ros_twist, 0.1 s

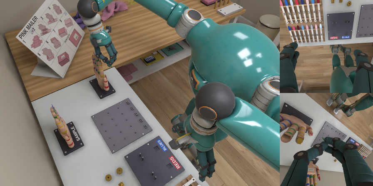R 466 -245 233, -14 28 -95, -66 69 30, 0, tips 0 -5 144, 12 4 146, -12 2 145. L 411 255 302, 0 0 -100, 0 -100 0, 126, tips 0 75 145, 12 -74 147, -12 -74 147. Base. Camera 641 397 851, -28 -55 -79, -90 44 1

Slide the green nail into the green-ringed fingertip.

right_twist: {linear: {x: 0.075, y: -0.151, z: 0.126}, angular: {x: 0.01, y: 0.11, z: -0.01}}
right_gripper: {position: 0.000}
right_thumb: {thumb_x: 0.000, thumb_y: 0.000, thumb_z: 0.000}
right_index: {index_x: 0.000, index_y: 0.000, index_z: 0.000}
right_middle: {middle_x: 0.000, middle_y: 0.000, middle_z: 0.000}
left_twist: {linear: {x: 0.000, y: 0.000, z: 0.000}, angular: {x: 0.00, y: 0.00, z: 0.00}}
left_gripper: {position: 0.126}
left_thumb: {thumb_x: 0.000, thumb_y: 0.000, thumb_z: 0.000}
left_index: {index_x: 0.000, index_y: 0.000, index_z: 0.000}
left_middle: {middle_x: 0.000, middle_y: 0.000, middle_z: 0.000}
cmd_vel: {linear: {x: 0.000, y: 0.000}, angular: {z: 0.00}}
